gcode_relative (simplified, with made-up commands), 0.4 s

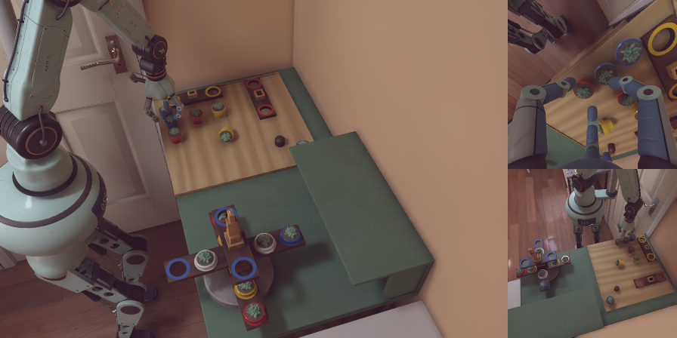R 276 247 103, 0 -1 -100, 86 52 0, 56, tips 0 -36 147, 31 18 146, -31 18 147. Base. Camera 473 -899 1130, 4 65 -76, 99 -11 -4

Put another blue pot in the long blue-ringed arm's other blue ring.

G91 G1 X-13.5 Y68.4 Z-11.4 A0.0 B-0.1 C0.2 S56.6
